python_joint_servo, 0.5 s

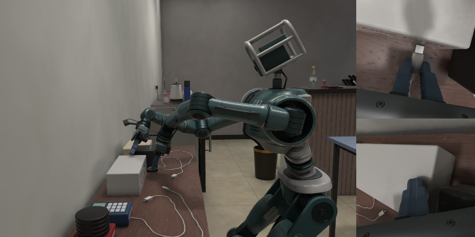R joints 63 17 -37 60 72 -76 6, 654 -85 911, 30 62 -73, 40 -77 -50, 0. L joints 102 -4 -118 70 -89 62 -103, 553 -56 850, 35 1 -94, 3 -100 0, 15. Torso joints 320. Base. Camera 404 1290 1269, 3 -99 -15, -100 -2 -2
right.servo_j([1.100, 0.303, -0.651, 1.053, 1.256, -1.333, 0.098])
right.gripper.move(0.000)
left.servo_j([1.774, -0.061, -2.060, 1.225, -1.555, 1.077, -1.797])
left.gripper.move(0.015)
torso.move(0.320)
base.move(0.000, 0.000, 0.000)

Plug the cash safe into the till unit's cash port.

right.servo_j([1.077, 0.285, -0.668, 1.010, 1.239, -1.311, 0.080])
left.servo_j([1.747, -0.079, -2.053, 1.140, -1.544, 1.078, -1.858])
left.gripper.move(0.000)
torso.move(0.319)
